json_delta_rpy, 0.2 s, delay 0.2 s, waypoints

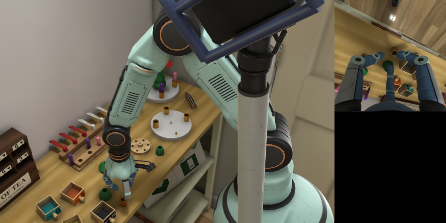R 324 165 847, 0 -1 -100, 11 99 -1, 32, tips 0 -24 146, 21 12 146, -21 12 146. Base. Camera -197 725 1815, 41 -63 -65, -83 -55 1

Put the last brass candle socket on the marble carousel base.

{"arm": {"position": {"x": -4.0, "y": 12.3, "z": -13.0}, "rotation": {"roll": 0.5, "pitch": 0.0, "yaw": 1.7}, "thumb": {"thumb_x": 0.0, "thumb_y": 0.6, "thumb_z": 0.0}, "index": {"index_x": -0.6, "index_y": -0.3, "index_z": -0.1}, "middle": {"middle_x": 0.8, "middle_y": -0.7, "middle_z": 0.0}}, "base": {"forward": 0.0, "left": -0.1, "turn_left": 0.0}}
